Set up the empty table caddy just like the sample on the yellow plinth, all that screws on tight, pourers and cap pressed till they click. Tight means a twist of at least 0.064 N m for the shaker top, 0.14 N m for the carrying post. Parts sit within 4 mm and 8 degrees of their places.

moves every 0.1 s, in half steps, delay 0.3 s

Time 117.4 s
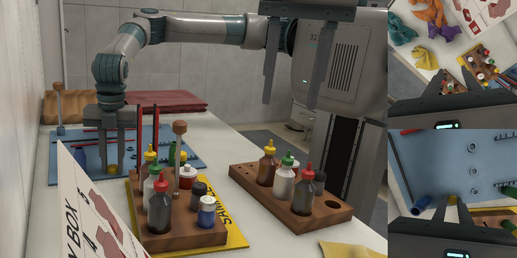C520 R454605456500600500600500505030e469516538 L539535383500600500402499520057e624468365

R589418545
R610416555
R620416561
R623416563
R620422561
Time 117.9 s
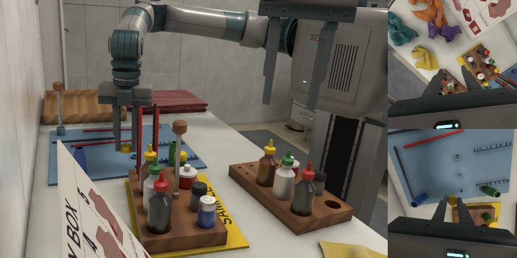C520 R467589462499600499600501505030e468506546 L540535383499600500402499520057e624469365

R606438553502500498500
R586458542e504474519
R561484531e503484508
R540506521
hold
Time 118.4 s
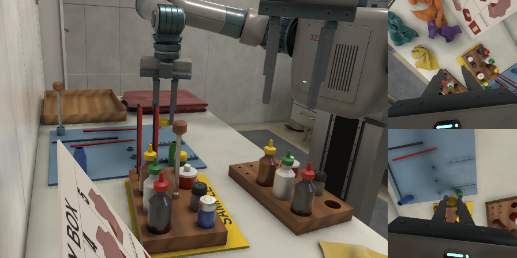C520 R489575473499600499600501505030e470498555 L540535383499600500402499520057e624469365

hold
hold
hold
hold
hold
